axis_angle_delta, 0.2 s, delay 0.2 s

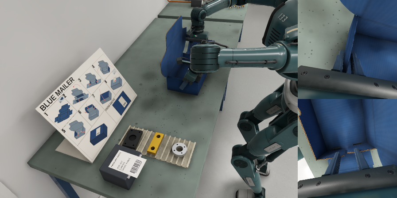R 478 -115 85, 1 14 -99, 100 0 1, 38. L 475 122 42, 47 1 -88, 0 -100 -1, 19. Base. Camera 195 972 773, 37 -65 -67, -91 -40 -11

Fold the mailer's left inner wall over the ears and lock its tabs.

right position: 0.0 -0.2 -0.8; rotation: -0.59 0.72 -0.37 0.8; gripper: 3.9
left position: 0.0 0.1 -2.2; rotation: 0.84 0.46 0.28 0.2; gripper: 0.0
base: 0.0 0.0 0.0
